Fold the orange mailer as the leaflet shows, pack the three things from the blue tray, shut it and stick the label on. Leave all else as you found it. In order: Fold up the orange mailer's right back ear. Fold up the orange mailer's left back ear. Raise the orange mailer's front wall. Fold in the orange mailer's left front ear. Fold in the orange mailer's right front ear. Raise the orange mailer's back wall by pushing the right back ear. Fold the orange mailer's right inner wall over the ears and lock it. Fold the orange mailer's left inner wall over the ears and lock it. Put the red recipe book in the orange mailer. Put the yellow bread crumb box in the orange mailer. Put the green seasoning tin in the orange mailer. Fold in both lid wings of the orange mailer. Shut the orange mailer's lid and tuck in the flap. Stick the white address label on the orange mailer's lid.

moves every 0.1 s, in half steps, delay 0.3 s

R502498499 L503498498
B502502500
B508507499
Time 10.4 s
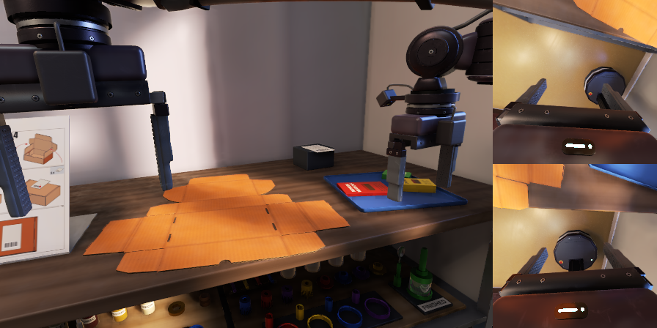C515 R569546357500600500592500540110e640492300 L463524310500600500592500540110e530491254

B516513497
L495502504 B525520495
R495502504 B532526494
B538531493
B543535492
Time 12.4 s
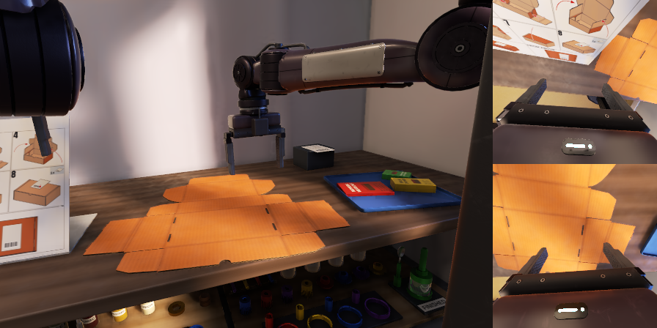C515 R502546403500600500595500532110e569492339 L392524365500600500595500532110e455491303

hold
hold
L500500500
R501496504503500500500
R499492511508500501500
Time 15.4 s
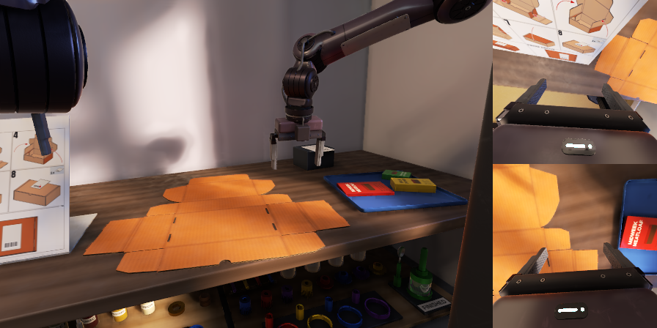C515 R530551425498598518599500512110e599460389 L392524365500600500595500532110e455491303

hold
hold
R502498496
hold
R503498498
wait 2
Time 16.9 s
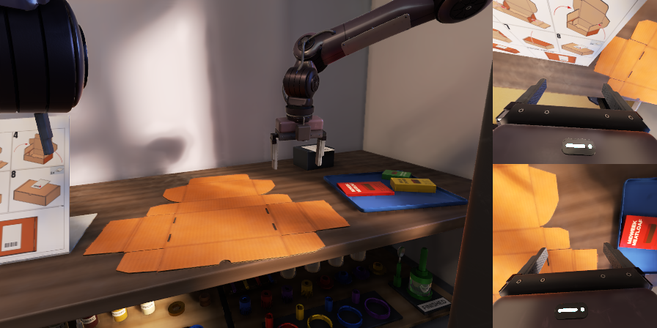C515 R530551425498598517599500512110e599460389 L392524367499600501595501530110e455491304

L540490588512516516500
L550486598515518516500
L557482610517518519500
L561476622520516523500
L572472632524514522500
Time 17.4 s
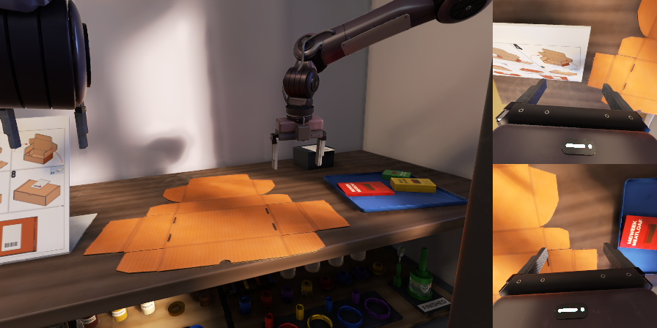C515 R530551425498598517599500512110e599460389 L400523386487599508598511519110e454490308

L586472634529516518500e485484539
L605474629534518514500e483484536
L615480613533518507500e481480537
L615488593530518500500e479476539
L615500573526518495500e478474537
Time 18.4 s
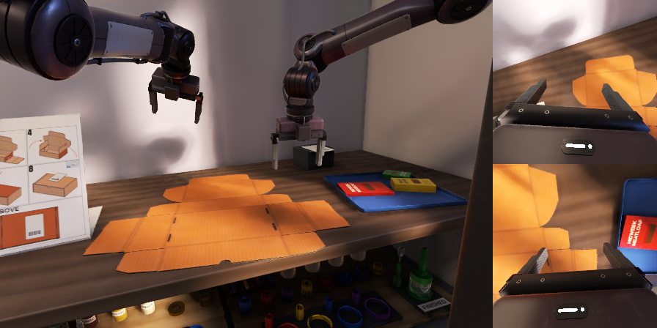C515 R530551425498598517599500512110e599460389 L450516446478579557596527500110e444480327

L550554464485504481500e482466532
L530554454481500482500e482466529
L515552448478496484500e484466528
L499552443474492490500e488468527
L483546442474490492500e488468524
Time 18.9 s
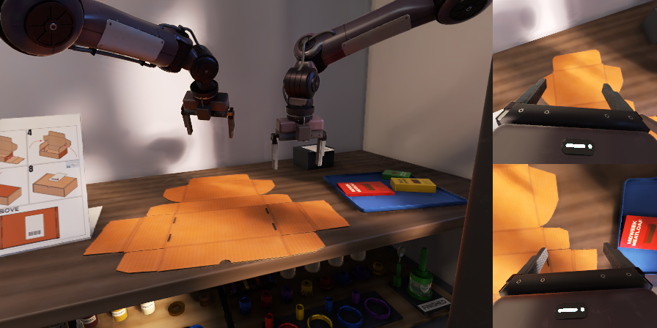C515 R530551425498598517599500512110e599460389 L472531444497584555599510490110e437472334

L475538441474486495500e490470520
L470532445476484498500e492474519
L468526452479486499500e495478516
L467518457482486499500e497482512
L473512465486488501500e500484513
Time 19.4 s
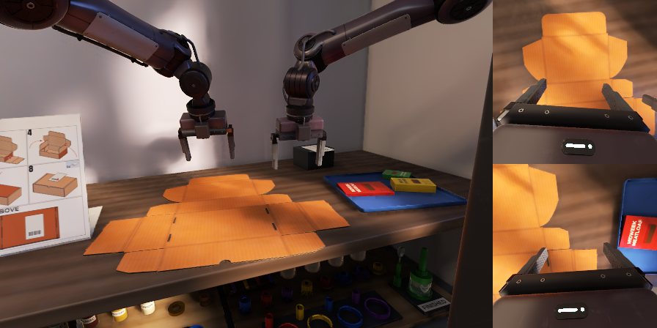C515 R530551425498598517599500512110e599460389 L471545429502594534600499498110e432463340

L478510472490492503500e501488512
L485504481494494502500e502492509
L494500489496496501500
hold
R500498497
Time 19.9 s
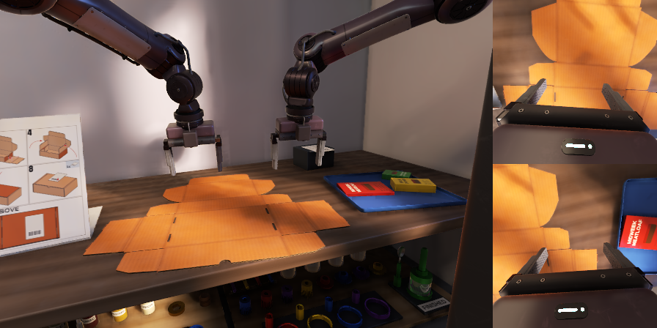C515 R530551425498598517599500512110e599460389 L463550418498598519599500510110e430459342

hold
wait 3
L501496494
hold
hold
hold
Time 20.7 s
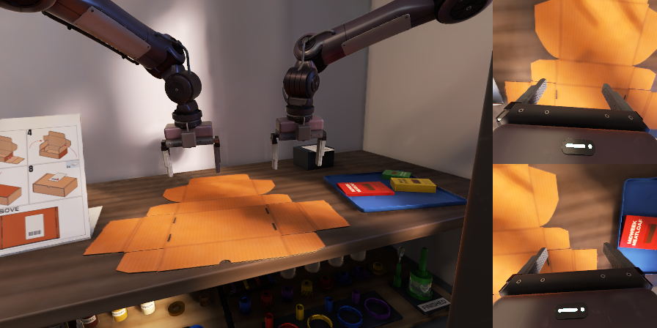C515 R530551425498598517599500512110e599460389 L462550417498599517599500512110e430458342

R500510497500500500460 L500522497500500500460
R500522497500500500460 L500548497
R499530498500500500460 L500566497
R499534498 L502572499
R500540497500500500460 L500566497
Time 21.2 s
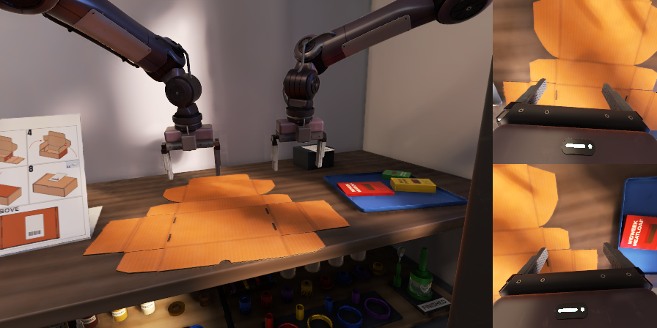C515 R530553425498599517599500512110e599460388 L462554417498599517599500512110e430459342

R500542497500500500460 L499554498
R499540498501500502460 L499542496
R499536498501500502460 L502530496
R500532497502500499460 L500514497
R499528498500500500460
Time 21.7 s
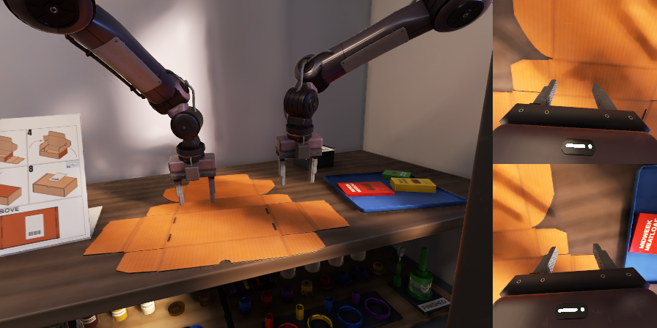C515 R530564425498599517599500512070e596463387 L462572417498599517599500512070e439465343

R498524501500500500461
R498520501
R500516500
R502512499
R500508497
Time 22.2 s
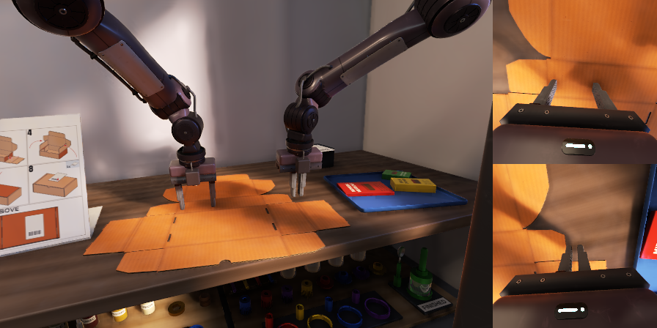C515 R530572425498598517599500512003e592467385 L462573417498599517599500512070e442466344

hold
hold
R496506498 L500512497
R492506496 L500514497
R485504497e482500506
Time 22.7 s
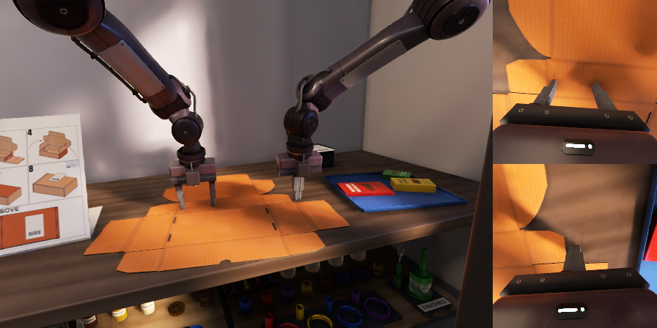C515 R530574425498598518599500512000e591467385 L462573417498598517599500512070e442466344

R478504494
R476500496
R479496496
R492488499
R490480500
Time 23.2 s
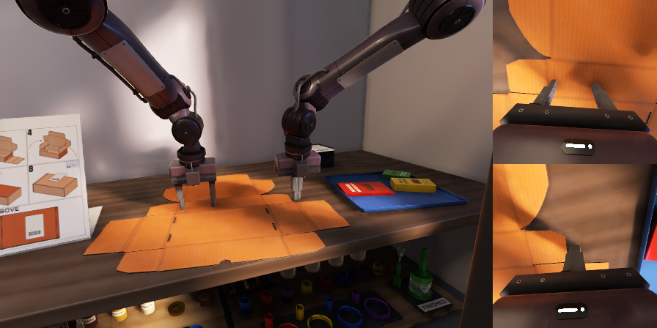C515 R528574425499598517599499512000e589467386 L462573417498599517599500512070e442466344

R486474498
R482470499
R476468498
R472468496
R468470497
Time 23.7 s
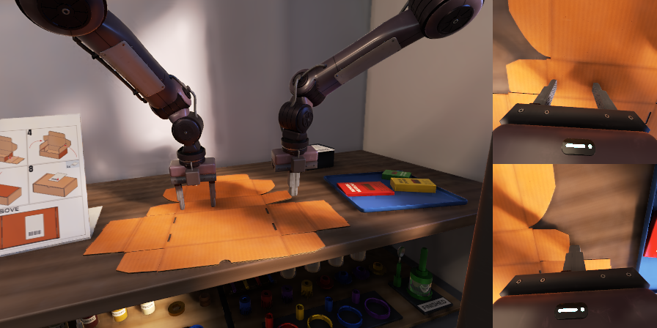C515 R527570425499598517599499512000e590467386 L462573417498599517599500512070e442466344

R464472495499500506500
R459474496499500511500
R456478496498500517500
R451486495497500520500
R450492494497500520500
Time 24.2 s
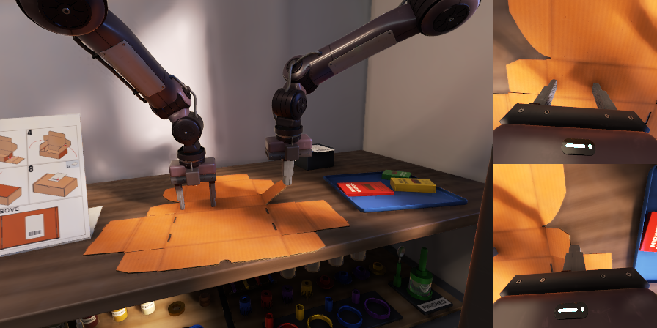C515 R522562424498598517599500512000e589465387 L462573417498599517599500512070e442466344

R451492495499500521500e502500499
R452498494498500524500e502502499
R450504494498500524500
R447510493497500522500
R447520493497500522500
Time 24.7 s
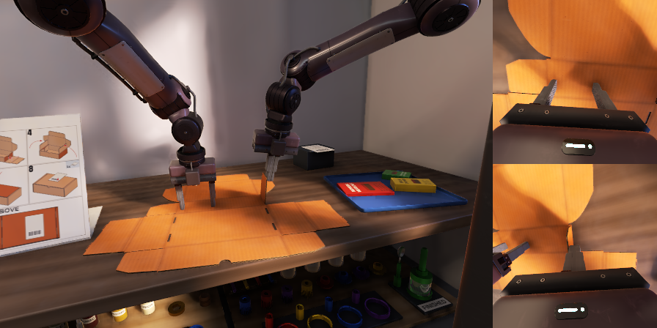C515 R509559423480597515598518512000e590465387 L462573417498599517599500512070e442466344

R454530495499500518500
R464538495500500510500
R472540496
R482532496
R490524497
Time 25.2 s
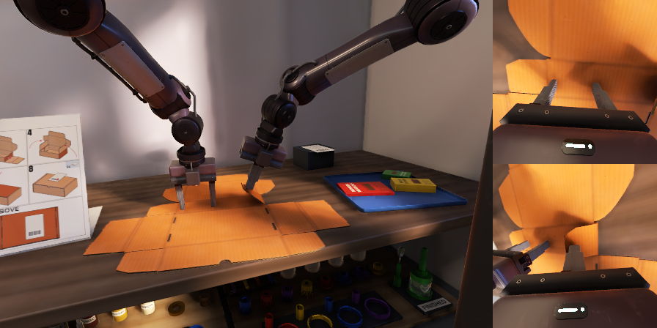C515 R496564421462592513592537511000e587469384 L462573417498599517599500512070e442466344

R496514498
R499506498
R499504498498500501500
R502500499
R510484500502496499500
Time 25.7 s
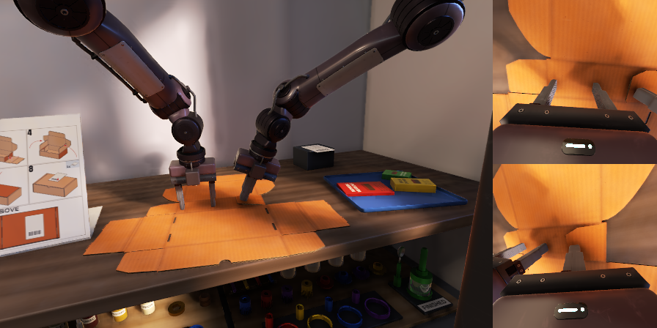C515 R492571421462591513592537511000e580472382 L462573417498599517599500512070e442466344

R519466498503488498500
R521462501505478496500e526476520
R518470501506470495500e514472525
R514472502508466494500
R513472500508464494540
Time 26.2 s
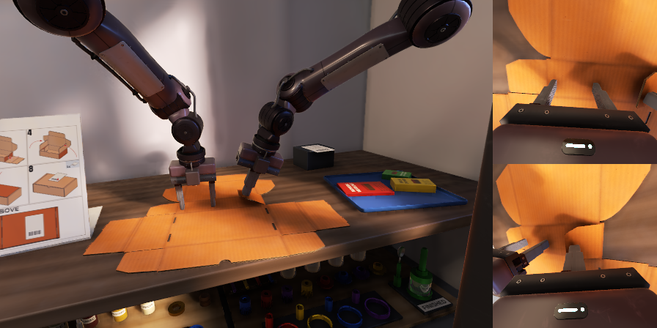C515 R495566421461591512591536518000e583471383 L462573417498599517599500512070e442466344

R509470498506464495540
R509470498506466495540 L500510497502502499460
R503470498508466494540 L500486497502502499460
R500470497508466494540 L499458496500500500460
R493470491508464494540 L489430496e455472494
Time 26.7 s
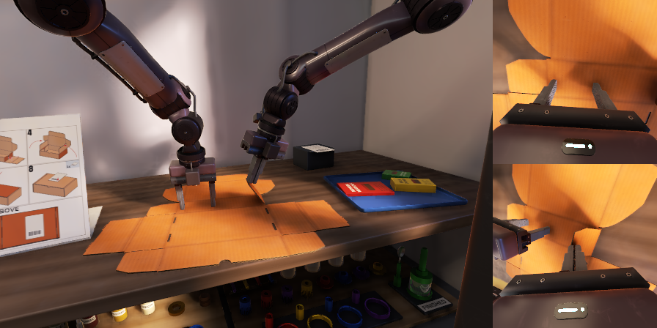C515 R499558421463593506582530549009e587464389 L462573417498599517599500512070e442466344

R487478483508464494540 L477422493500500500460
R480490480509466495536 L449442489500500500460
R478504482509466495500 L425470487500500500467
R477512483508466494500 L415488488
R478518484508466494500 L411496490
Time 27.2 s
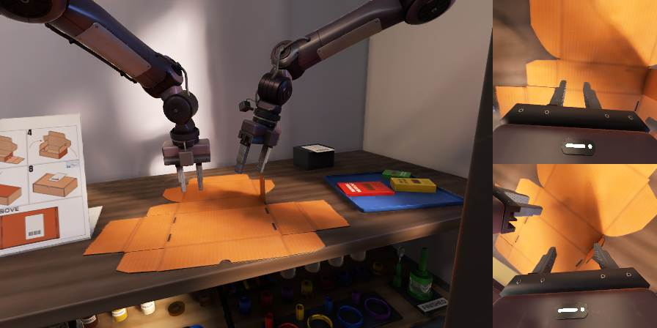C515 R497551419467594501562521576081e586458393 L458559417498598517599500512030e432461342

R479520486508466494500e450492504 L411498490
R483520485508466494500e451492502 L416502489
R489522489509464495500e456496499 L437520491
R493526491508464497500 L464538493
R496528495508466497500 L486540495
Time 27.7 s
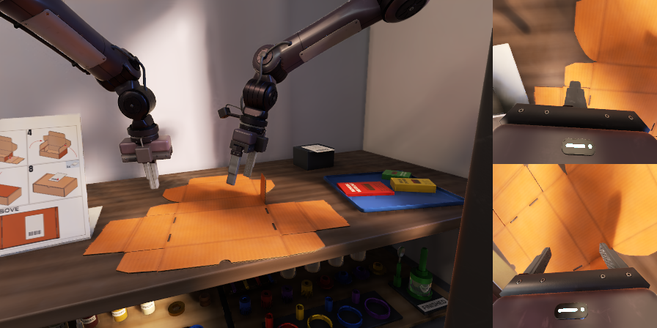C515 R490556415472596499534511594095e576457394 L434557414498599517599500512000e422457335

R500530497508466494500 L499532498
R503530498508466494500 L503518498
R503526498508470497500
R503514498506482498500
hold
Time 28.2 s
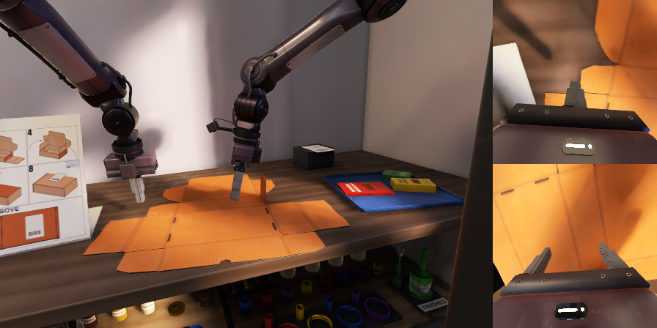C515 R488564413478597497500503600095e565456393 L426566413498599517599500512000e424459336

hold
R504498499500500500500
hold
hold
hold
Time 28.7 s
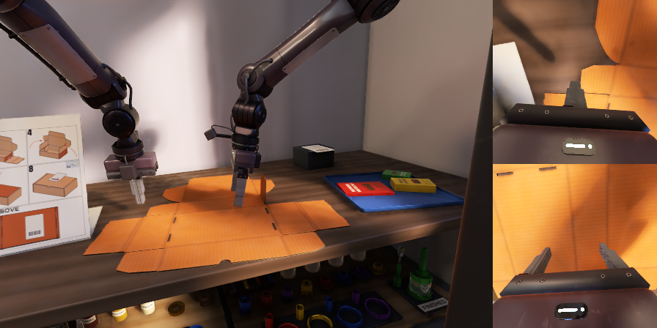C515 R488567413479598498489500599095e561457392 L426567413498599517599500512000e425459336

hold
L505496496
hold
L503498498
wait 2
R502520499 L502516499
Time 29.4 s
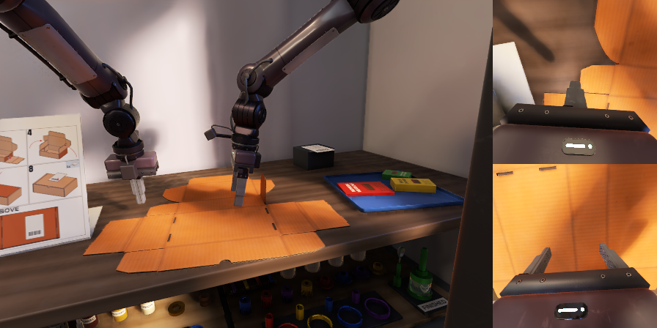C515 R488567413479598498488500599095e561457392 L426567413498599517599500512000e424459336

R500538500 L500536500
R499540498 L502538499
R502530499 L502528499
R505518496 L506514498
L510504500
L517504499
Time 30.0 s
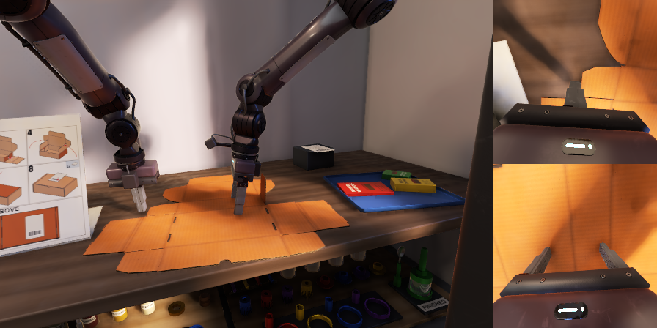C515 R488573414480598497488500599095e556460388 L426573413498599517599500512000e430462339

L523502500
L523498500
L518494501
L518488501
L521480501
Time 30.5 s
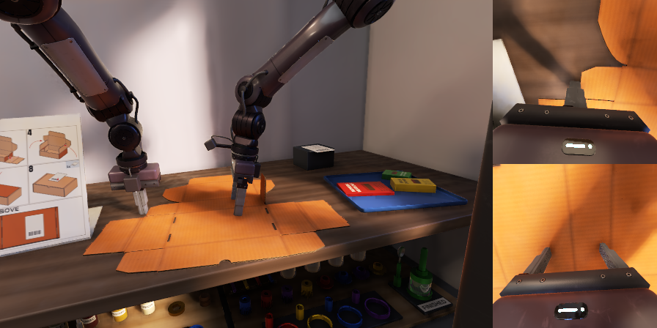C515 R488573414480598498488500599095e555460388 L427574413497598517599501512000e432463340

L524474502
L527472502e485484497
L532470503
L537470502
L541472504
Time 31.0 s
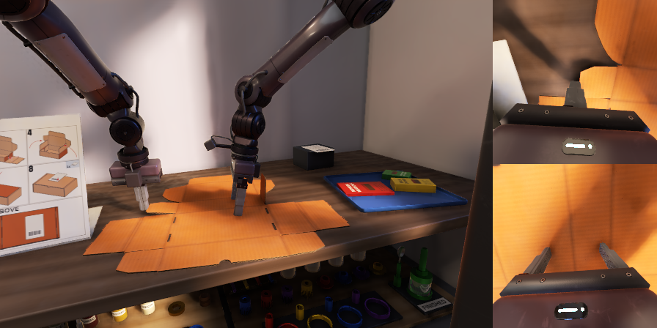C515 R488573414480598498488500599095e555460388 L428571413496598517599502513000e429461338

L542476503501502494500
L545478503501502489500
L549482505501502482500
L555490506501502479500
L548490506501500479500
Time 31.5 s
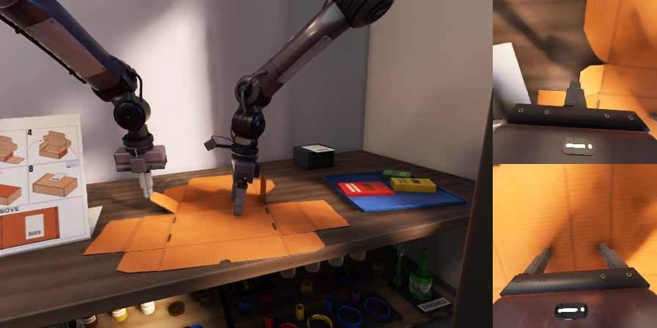C515 R488573414480598498488500599095e555460388 L432562414496598518599502513000e424458337

R505518496 L546492505503500478500
L549498505503500478500
L552504505503500478500
L555510506503500478500
L552520505503500478500
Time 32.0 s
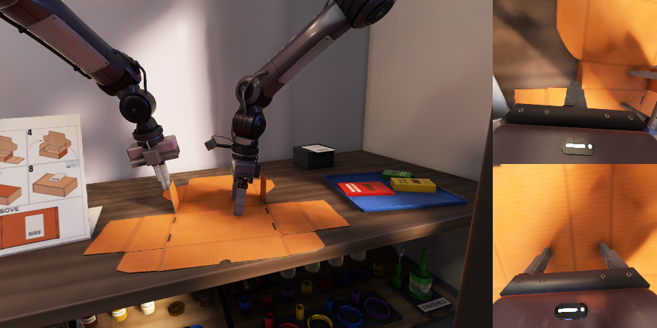C515 R488573414479598498488500599095e555460387 L445559415514597519598484512000e424459336

L549528505503500480500
L538536503
L528540504500500497500
L518534501
L510524500
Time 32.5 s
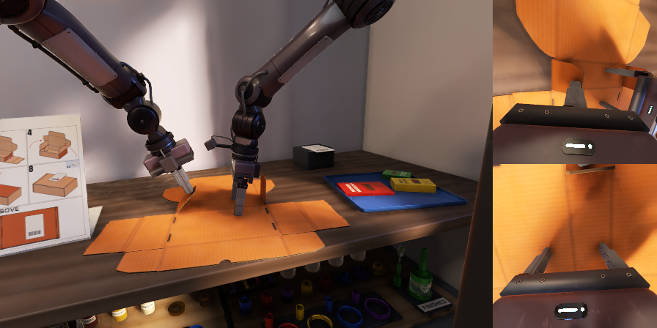C515 R488573414480598498488500599095e555460387 L459563417533592522593464511000e430464337

L504514499
L500506500
L500504500
L499500498500502500500
L488478497501506502500
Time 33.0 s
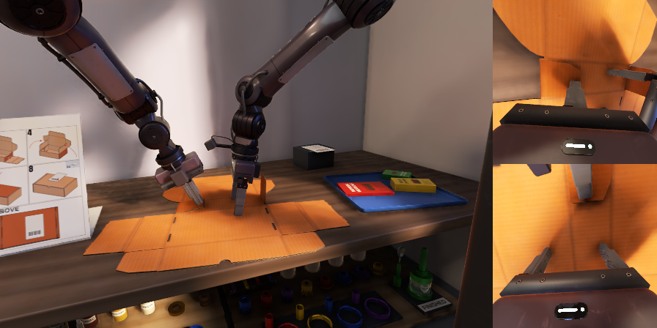C515 R488573414480598498488500599095e554460387 L463571417535591522592462511000e437466340

L475456494502510503500
L471442492504520505500e453468491
L473438488505530506500
L480440477505536506500
L492446466505536506500
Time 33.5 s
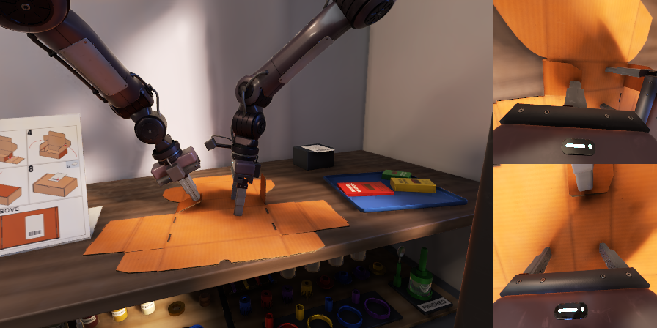C515 R488573414479598498488500599095e554460387 L461566417535591521593463506000e432465338

L505460454508536507500
L513480442508536507500
L519498437505536506500
L524506436505534506500
L525510438506534508500
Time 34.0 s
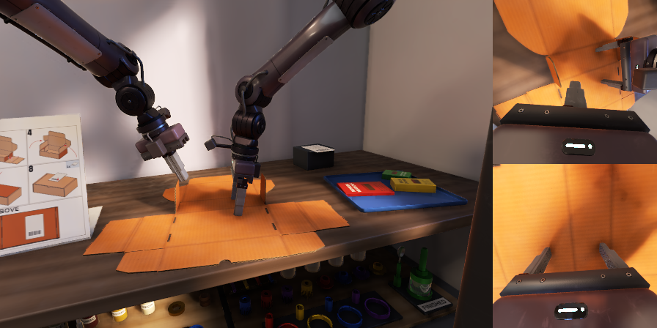C515 R488573414480598498488500599095e554460387 L457551409534593516592470474000e419456332

L525510438506536508500
L525510438508536507500
L525510438508534507500e487492483
L524510439505534506500
L524510439505536506500
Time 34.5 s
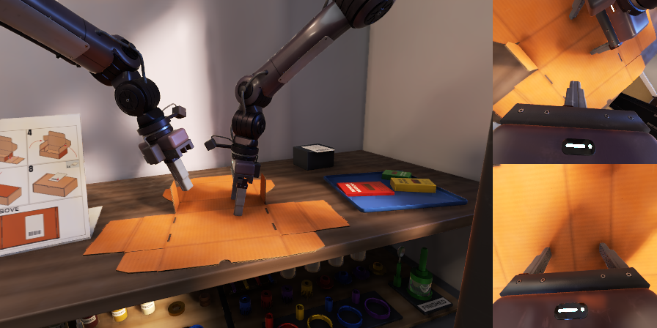C515 R488573414480598498488500599095e554460387 L463552391532594510579479443000e413455323

L525512438506536508500
L525510438508534507500
L525510438508534507500
L525510438506536508500
L525510438506536508500
